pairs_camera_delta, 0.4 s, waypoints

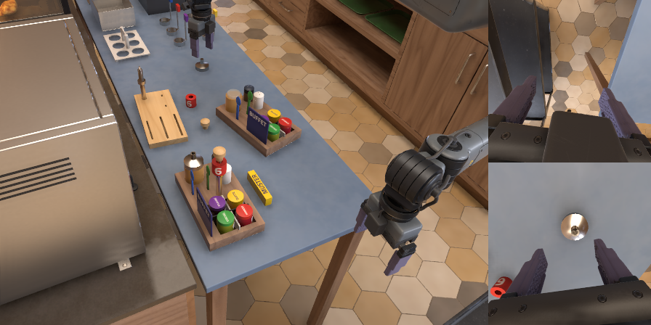R -152 -414 1466, -5 71 71, 57 -56 60, 69. L 263 168 798, -5 70 71, -38 -67 64, 94. Base. Camera 851, 5 -70 -71

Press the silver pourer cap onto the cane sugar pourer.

R: position x=-8 y=+6 z=+31 rotation rx=+0.3 ry=-0.1 rz=+0.2 | L: position x=+1 y=+0 z=+0 | base forward=+0 left=+0 turn_left=+0.0
